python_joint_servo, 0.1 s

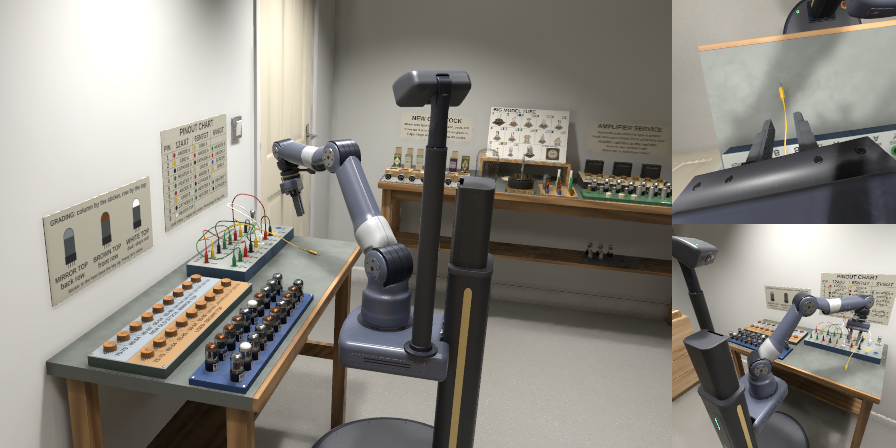R joints 41 47 44 -8 104 -51, 433 -368 153, -29 7 -95, -13 99 11, 30. Torso joints 378. Base. Camera -168 1675 767, 21 -93 -29, -97 -23 3
arm.servo_j([0.719, 0.819, 0.773, -0.146, 1.815, -0.884])
arm.gripper.move(0.030)
torso.move(0.378)
base.move(0.000, 0.000, 0.000)

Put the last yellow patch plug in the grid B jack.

arm.servo_j([0.694, 0.854, 0.817, -0.247, 1.835, -0.789])
